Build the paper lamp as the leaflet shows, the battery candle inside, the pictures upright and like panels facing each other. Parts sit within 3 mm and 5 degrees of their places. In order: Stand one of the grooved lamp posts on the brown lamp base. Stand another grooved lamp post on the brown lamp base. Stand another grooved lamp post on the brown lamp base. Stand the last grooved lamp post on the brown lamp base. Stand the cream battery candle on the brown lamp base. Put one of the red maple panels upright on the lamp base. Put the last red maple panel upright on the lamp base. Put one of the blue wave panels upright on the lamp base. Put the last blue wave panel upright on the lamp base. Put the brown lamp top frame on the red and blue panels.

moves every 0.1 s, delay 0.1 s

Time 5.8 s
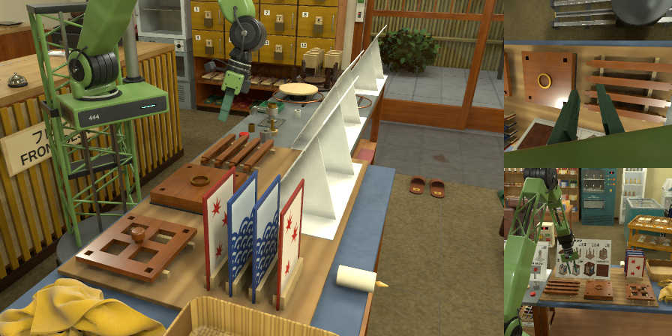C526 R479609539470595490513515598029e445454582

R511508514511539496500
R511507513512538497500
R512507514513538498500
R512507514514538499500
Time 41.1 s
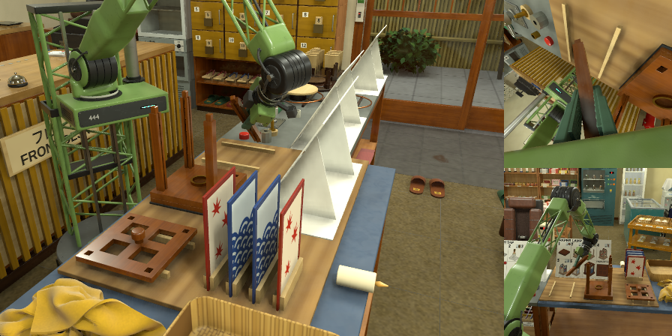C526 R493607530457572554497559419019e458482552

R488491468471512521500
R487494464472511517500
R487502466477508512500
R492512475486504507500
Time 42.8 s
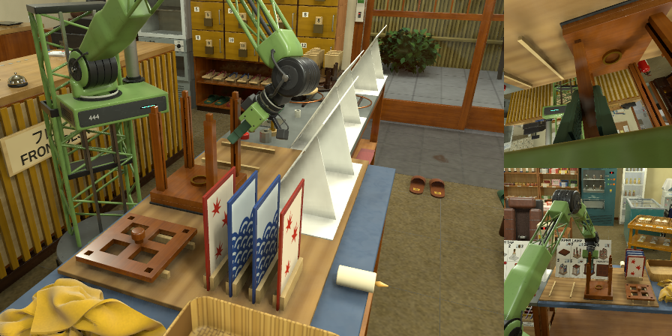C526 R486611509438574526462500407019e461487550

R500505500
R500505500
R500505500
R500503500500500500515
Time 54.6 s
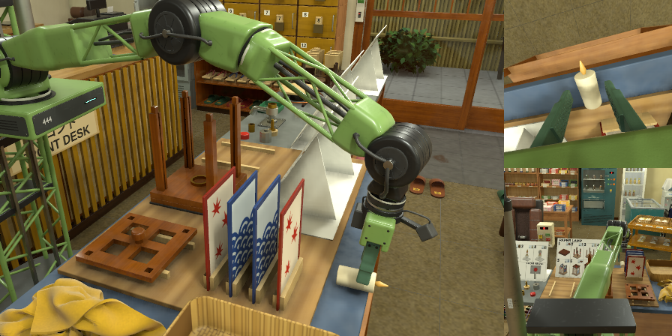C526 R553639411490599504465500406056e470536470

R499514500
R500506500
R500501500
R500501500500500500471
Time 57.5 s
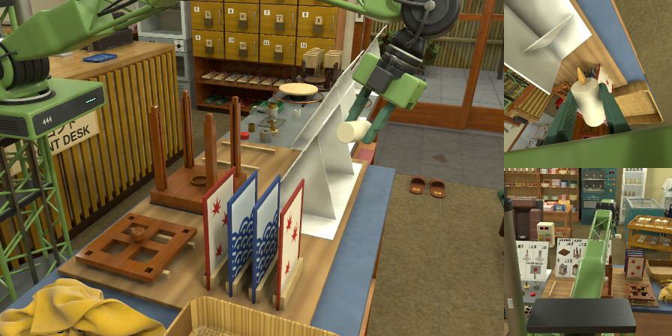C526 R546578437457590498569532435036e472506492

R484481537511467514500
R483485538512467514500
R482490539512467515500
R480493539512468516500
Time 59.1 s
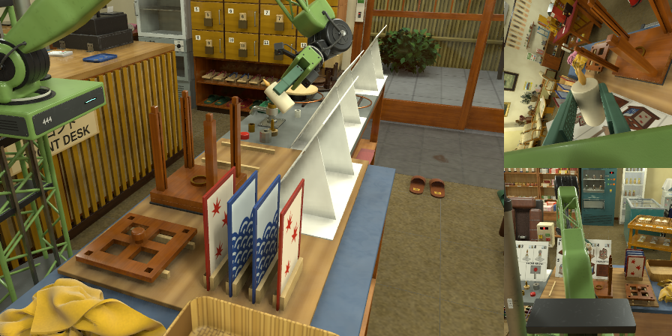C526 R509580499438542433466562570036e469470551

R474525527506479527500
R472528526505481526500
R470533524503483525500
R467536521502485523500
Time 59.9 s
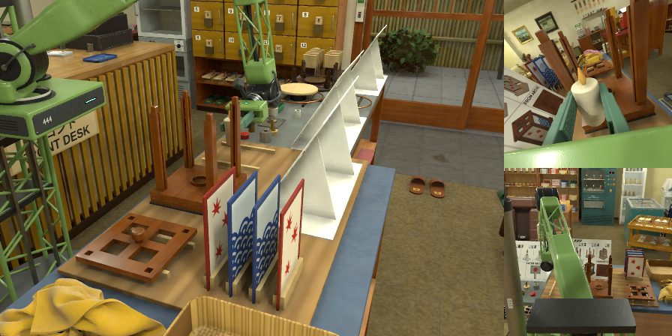C526 R482608517461513409409507540036e481487574

R470520459500499504500
R477510454
R482505459
R487504469
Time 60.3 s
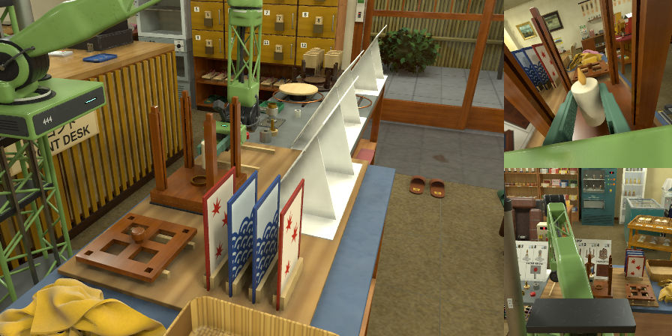C526 R469617502463510408407500538036e486496561

R493502482
R497501491
R499500497
hold
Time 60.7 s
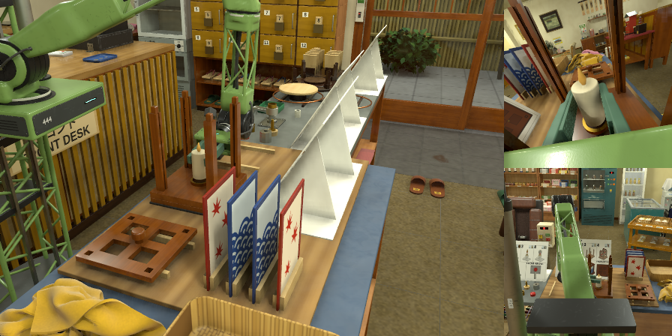C526 R465618492463510408407500538036e485496551

hold
hold
hold
R500502500
R500505500
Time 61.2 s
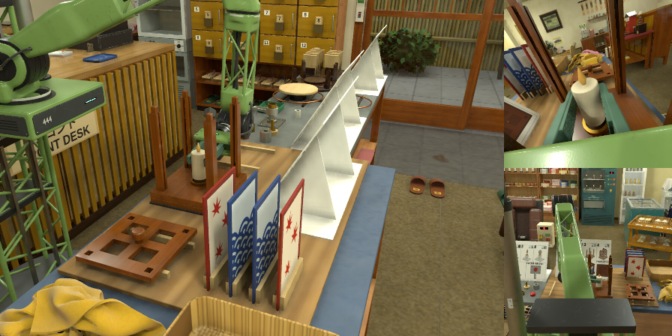C526 R465619492463510408407500538036e485496551

R500506500
R500505500
R500505500
R500506500500500500516
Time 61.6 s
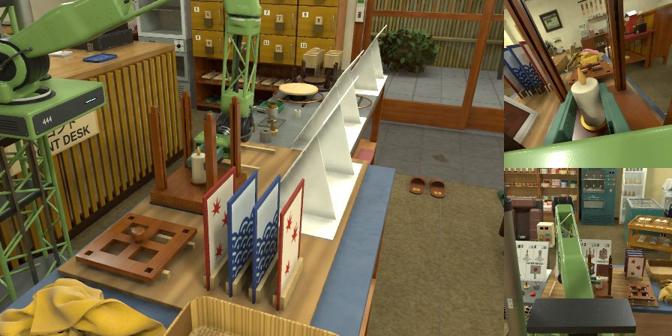C526 R465621492463510408407500538036e486499551

hold
R500501500
hold
hold
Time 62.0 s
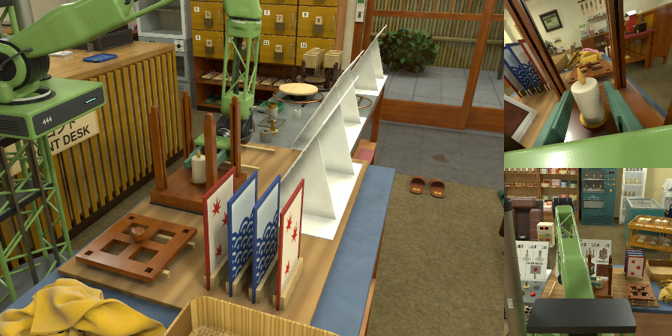C526 R465622492463510408407500538052e487500551

hold
R501500502
R502500506
R505498515
R509497524
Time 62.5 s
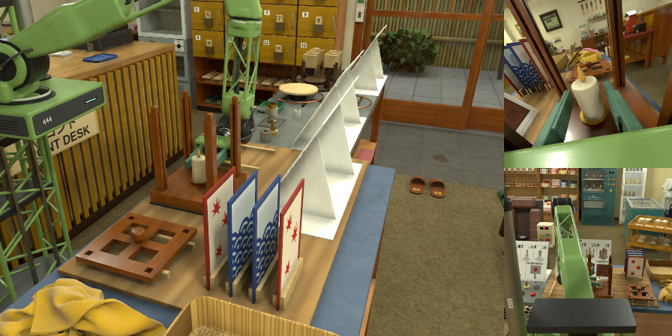C526 R465622493463510408407500538052e487500552

R515496535
R518494543501499499500
R520485542508497495500
R521476535515495492500
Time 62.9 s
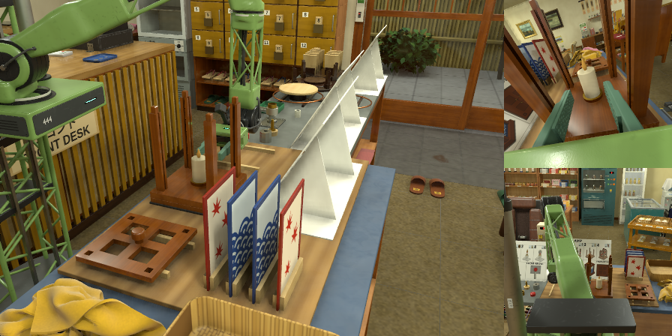C526 R471621508463511408407500537052e487498567

R517474523519495491500
R514478512522495492500
R512480507523496492500
R512478505524495492500
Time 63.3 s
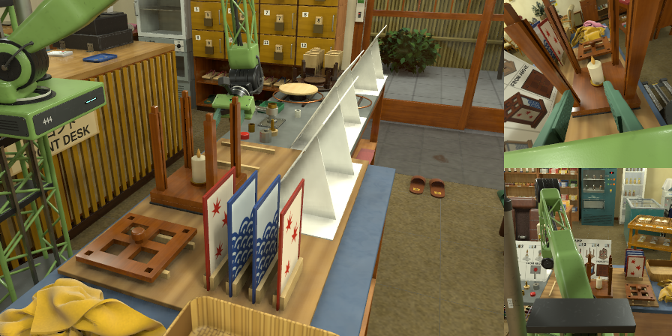C526 R480609519474543414405503530052e472473573

R515479504525492492500
R516475502525490492500
R521469500524487492500
R525464497522483493500
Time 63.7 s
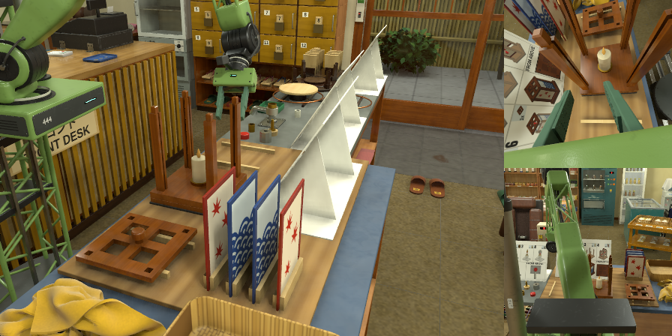C526 R487599521491574433402505519052e451448566

R530459492516480495500
R535457487509478496500
R540459481502478500500
R543462476496479503500
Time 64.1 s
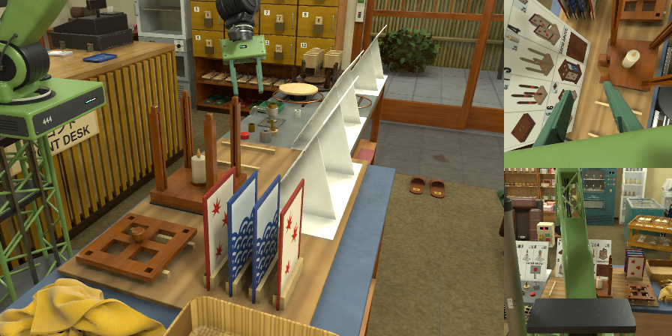C526 R501581517514585450401510490052e431431556

R547470474491481507500
R548477472487483510500
R550485471487487511500
R552492471488491510500
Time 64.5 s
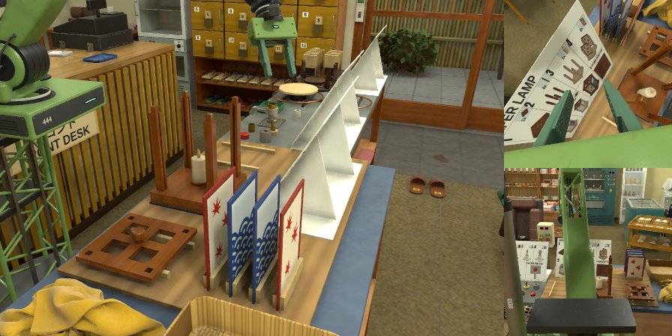C526 R521568505518580443407494462052e431431552

R555499472490495505500
R556504474493498500500
R557509475496500497500
R557511475498501494500
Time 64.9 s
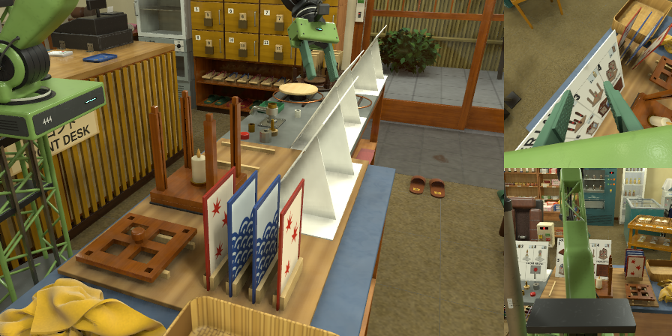C526 R545568493517574435411484458052e445443549

R558513477498501493500
R557513479498501492500
R555511481498501492500
R551507482498501492500
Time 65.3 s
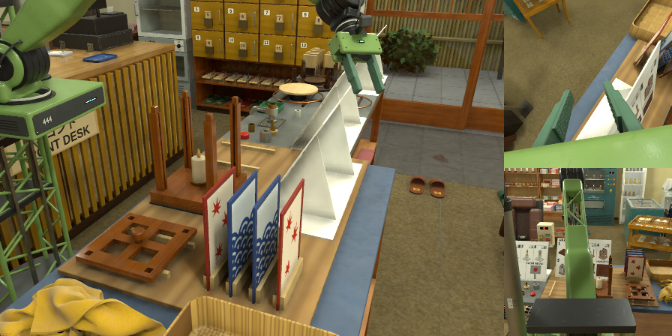C526 R570573484523571434409492460052e460459543

R542501486498501493500
R531498490498500494500
R518497494499500496500
R509498497500500497500
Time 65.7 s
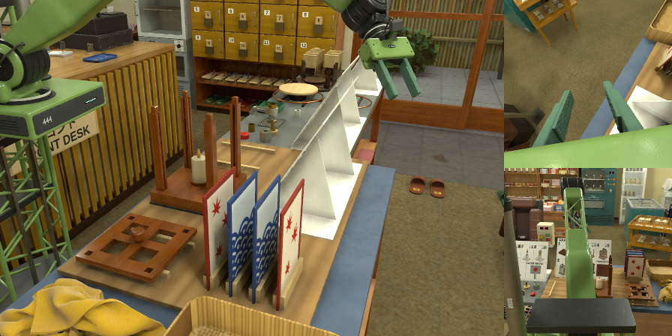C526 R585573478528568432408498461052e469472540

hold
hold
hold
hold
B500501499
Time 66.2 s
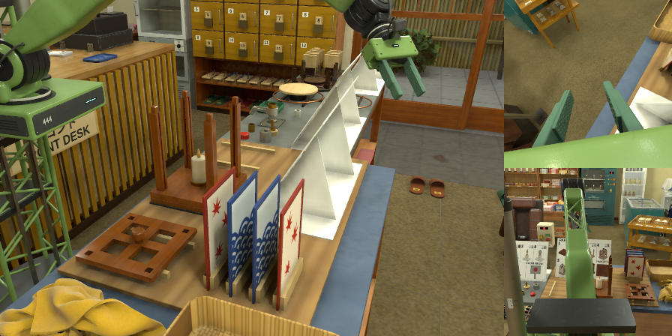C526 R587572478529567432408500461052e470473540

B501505495
B501512488
B501520479
B502528470
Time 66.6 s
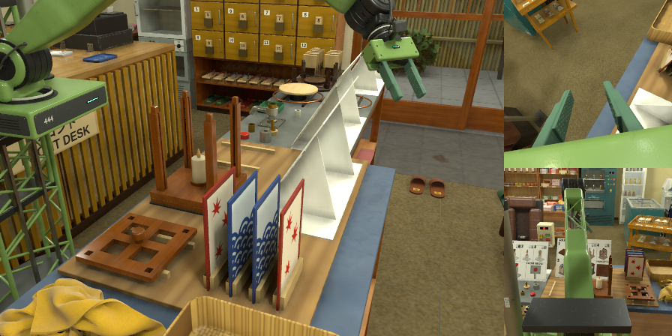C526 R586572474528567431407500463052e470473539

B502536462
B502543454
B501550448
B498556443
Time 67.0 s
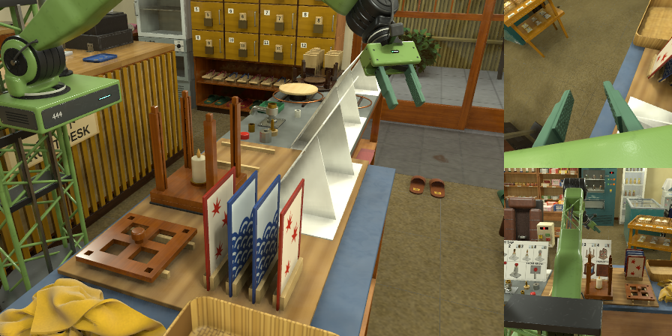C526 R578572457519567428403501475052e471473536

B495560439
B492564435
B489566432
B485566431
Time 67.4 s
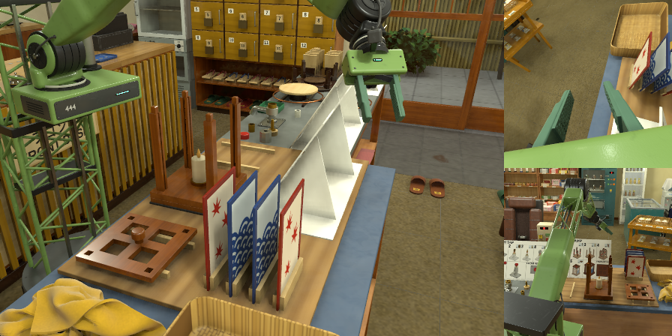C526 R558572436505567426400500494052e469473534

B481565432
B479563433
B477559436
B475553440
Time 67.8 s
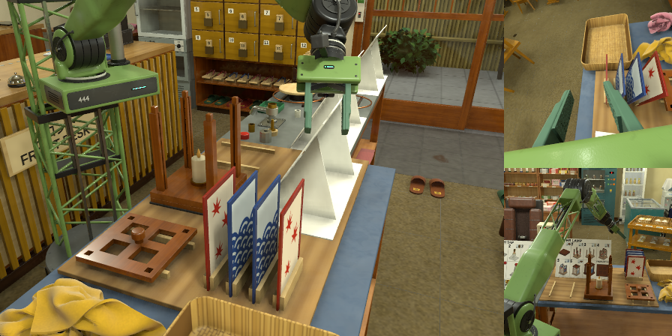C526 R528572421489567427401501515052e461473535

B475547444
B476542449
B478535456
B480528464
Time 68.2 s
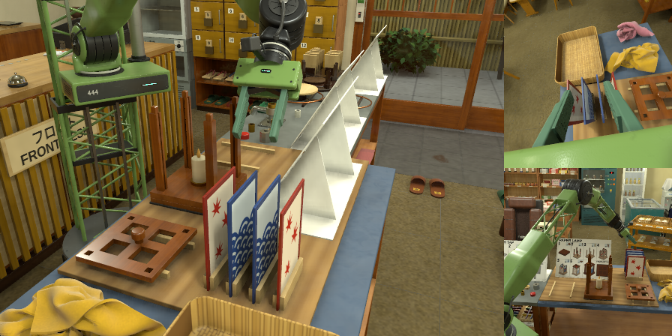C526 R497572415477567429405501531052e450473538

B484520472
B489514481
B494508490
hold
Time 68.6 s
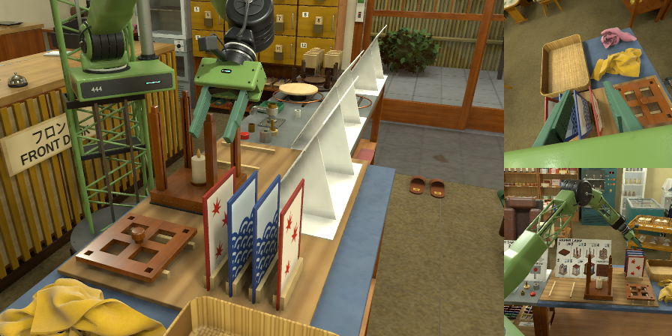C526 R481572414472567431408501538052e443473541

hold
hold
hold
hold
R500502500500500500468
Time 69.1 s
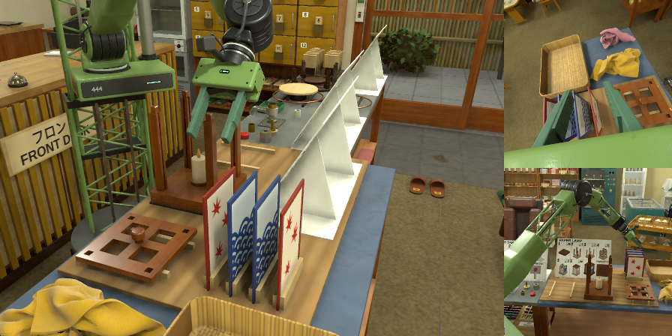C526 R481572414472567431408500538052e443473542

R501504501
R503509503
R505515504
R507521505
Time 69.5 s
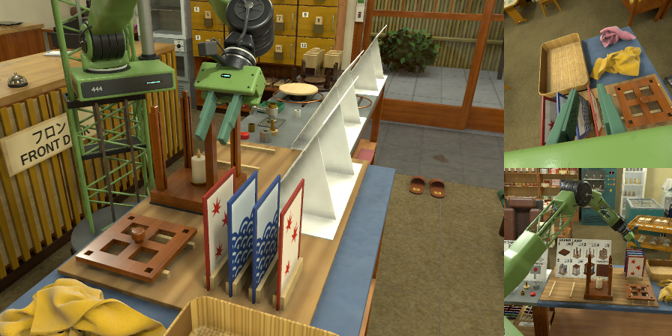C526 R482575415472567431408501538024e444473542

R507524506500499500500
R506522505
R503519503
R502513501
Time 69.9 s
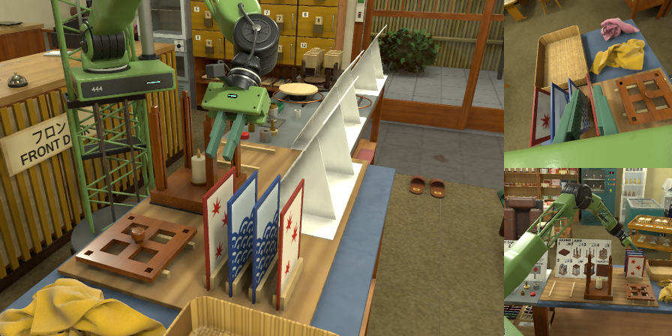C526 R484585417473567431407500538020e447478540

R501505500
R500501500
hold
hold
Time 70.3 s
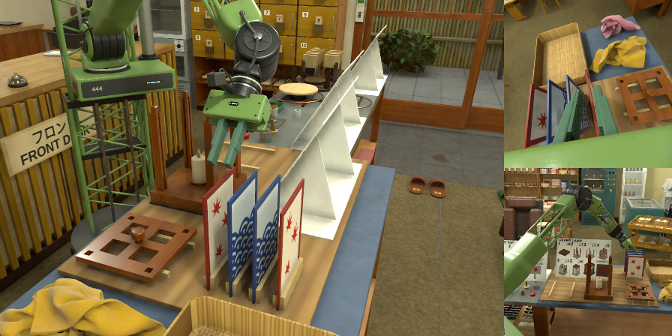C526 R484587417473567431407500537020e448479540

hold
R500501500
R500505500
R500512500
R501518500
R501522500
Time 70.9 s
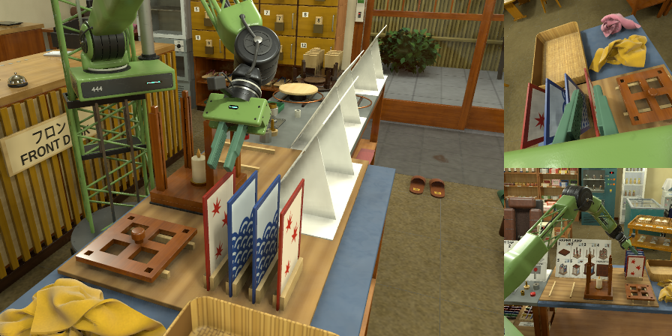C526 R484589417473567431407501537020e448481539

R500521501
R500514500
R500506500
hold
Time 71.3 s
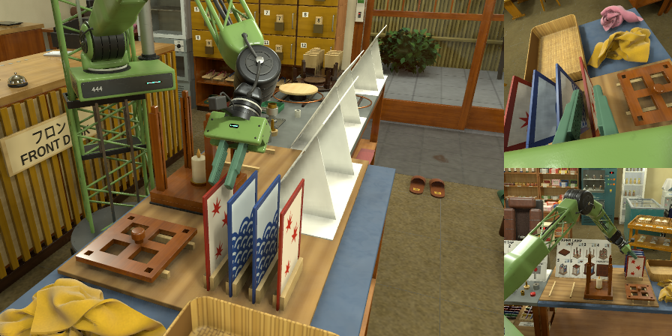C526 R485598417473567431407500537020e450485537

hold
R500500500500500500480
hold
hold
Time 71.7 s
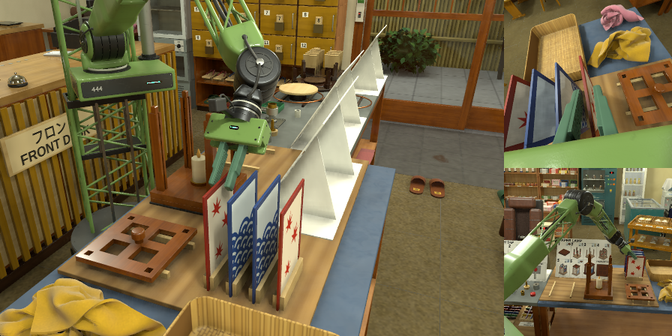C526 R485599417473567431407501537020e450486537

hold
hold
hold
hold
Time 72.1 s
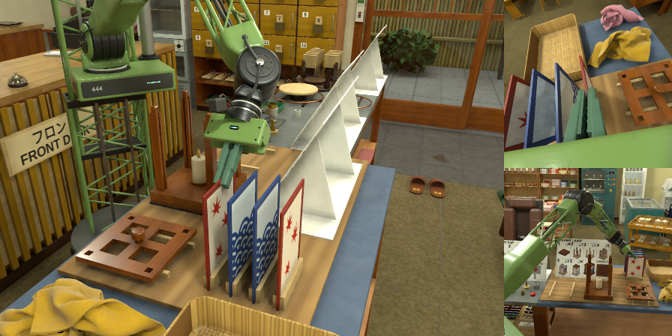C526 R484599417473567431407500537003e450486537

hold
R500498500
R500494500
R500485500
R499475501
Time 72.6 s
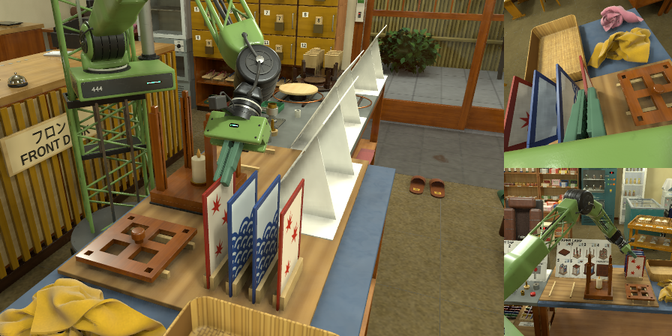C526 R484597417473567431407500537003e450485537

R495463505
R490455511
R483452520
R477453527
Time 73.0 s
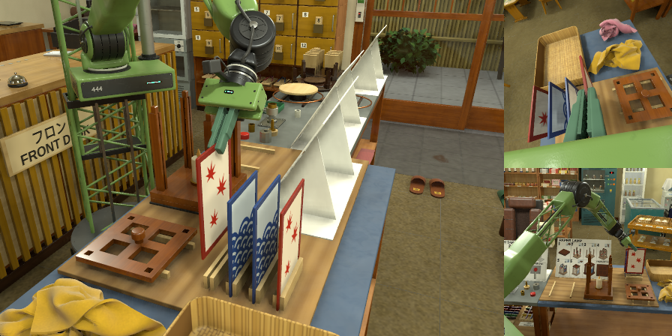C526 R481580421473567431407501537003e446474542

R475454532
R474457535
R475459538
R475460539
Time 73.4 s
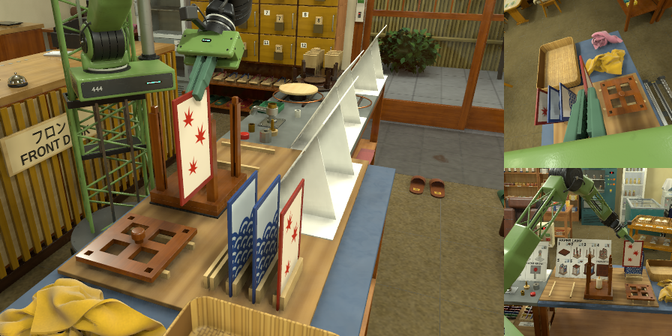C526 R471560435473567431407501537003e436454555

R476462541
R477464544
R479466546
R480468548
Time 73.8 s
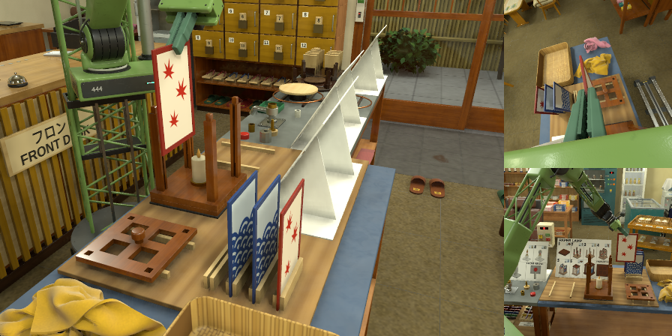C526 R462545451473567431407501537003e425435572

R481471550
R483473553
R486478555
R488483556
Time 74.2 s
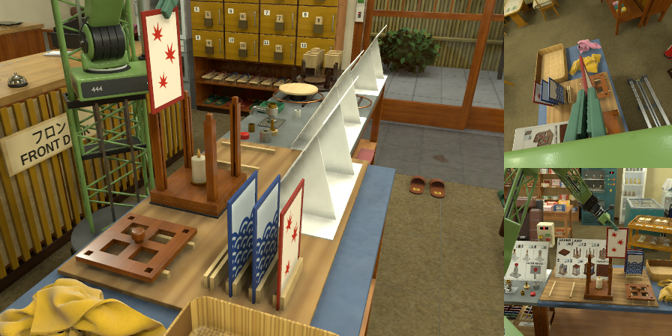C526 R453531476473567431407501537003e415421592

R491492555501501501500
R495502550
R499513534
R500519517
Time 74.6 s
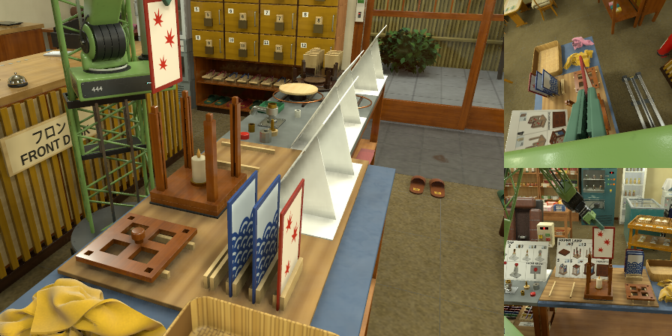C526 R450529499472567431407500537003e409412608

R500517506
R500510501
R500503501
hold
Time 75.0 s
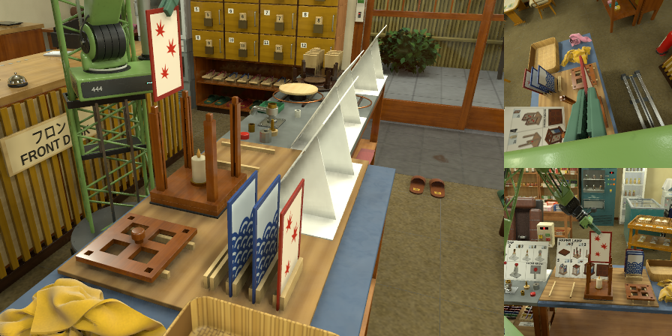C526 R449534502472567431407500538003e411413608

hold
hold
hold
R501503500
R501505500
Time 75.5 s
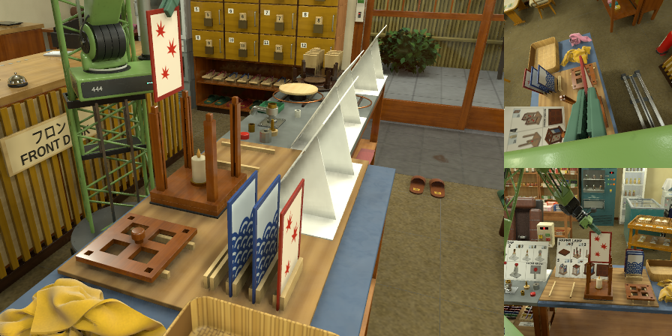C526 R450535502472567431407500538003e411413608

R501506500
R500505501
R500505500
R500506500
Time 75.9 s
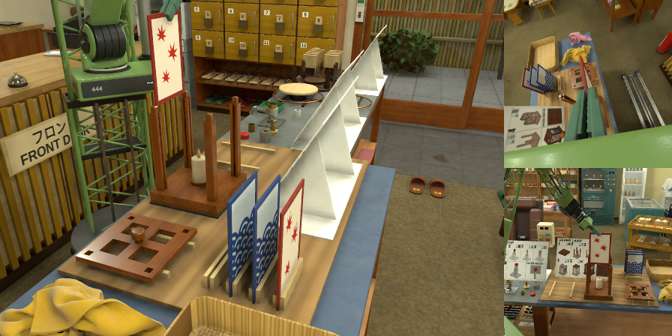C526 R450537502472567431407500538003e412414607

R500506500
R500505500
R500505500
R500506500
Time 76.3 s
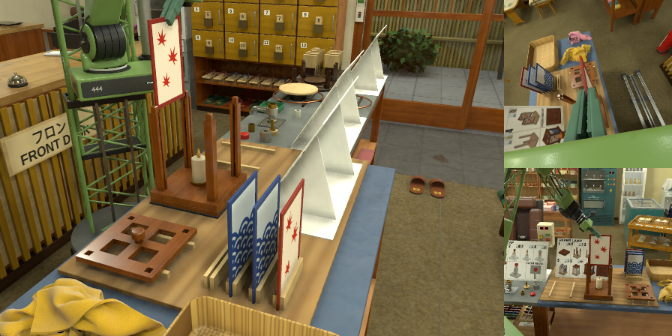C526 R450539502472567431407500538003e413415606

R500505500
R500505500
hold
hold
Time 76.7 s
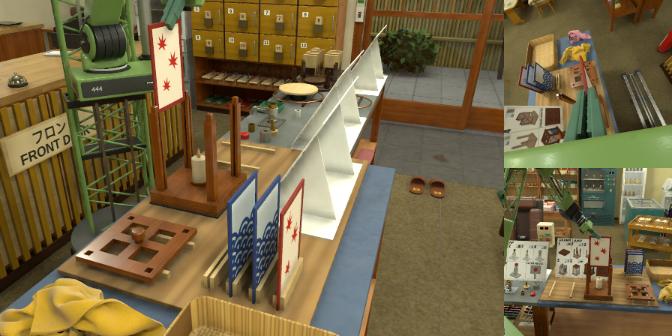C526 R450542502472567431407500538003e414415605

hold
R500502500
R500506500
R500514500
R500523500
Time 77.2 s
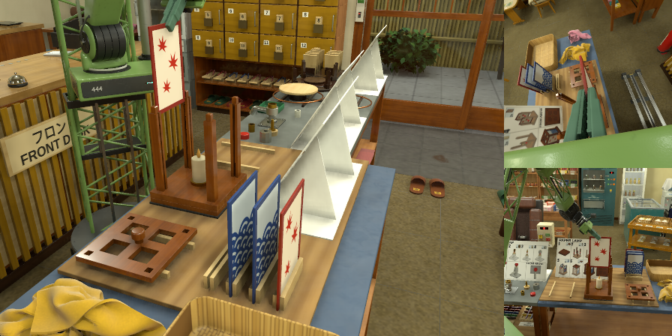C526 R450543502472567431407500538003e415416604

R500533499
R500540500
R500544500
R501546500
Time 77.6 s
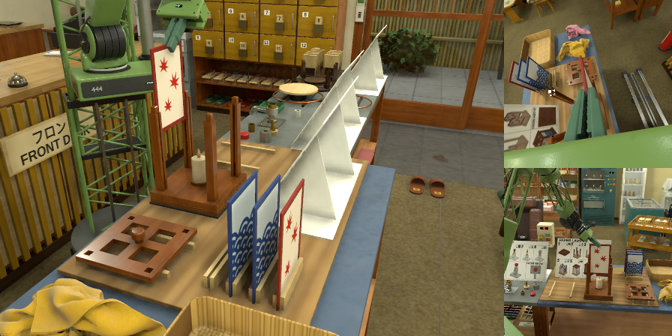C526 R450557502472567431407500538003e422421596

R500546500
R500544500
R500540500
R500535500
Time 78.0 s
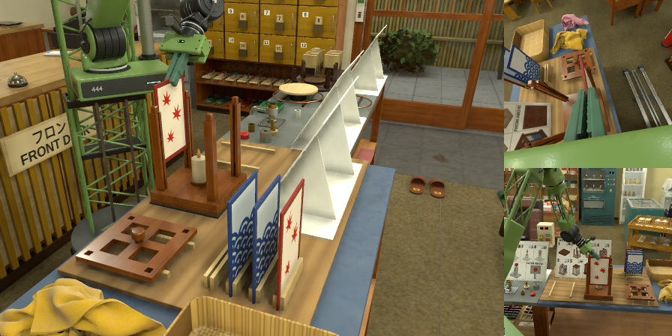C526 R450574502472567431407500538003e432431585

R500526500
R500518500
R500510500
R500505500500499500514
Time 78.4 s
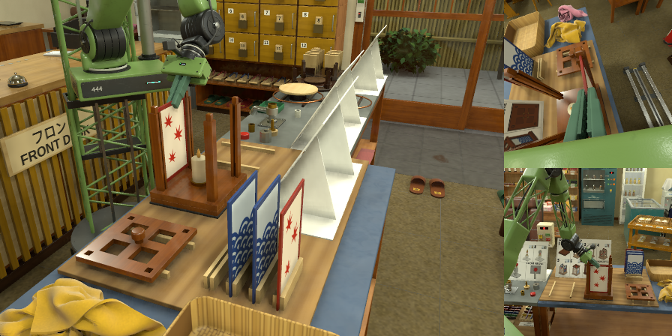C526 R450588502472567432407500538003e439439577

R500502501500499500510
hold
R500500500
hold
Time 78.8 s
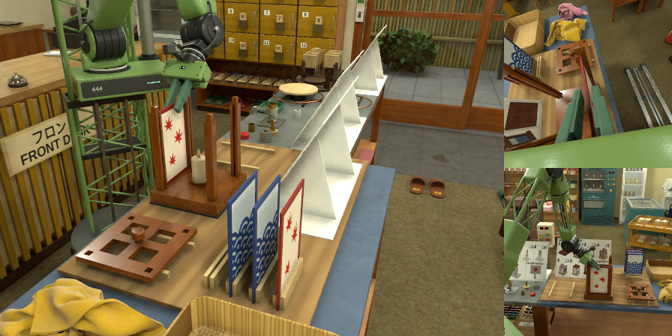C526 R450590502472567431407500537016e440440577

hold
hold
hold
R500497500
R500493500
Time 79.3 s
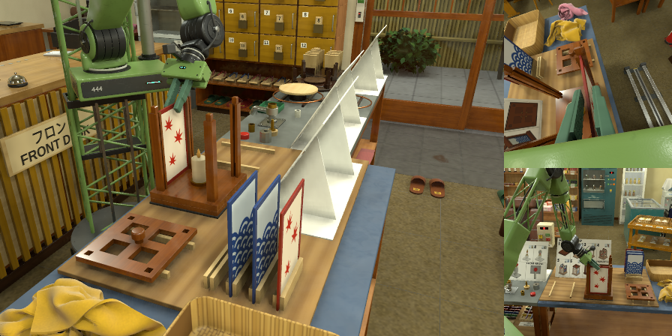C526 R450590502472567431407500537016e439440577

R500484500
R502474497500500500504
R510467486
R519467472
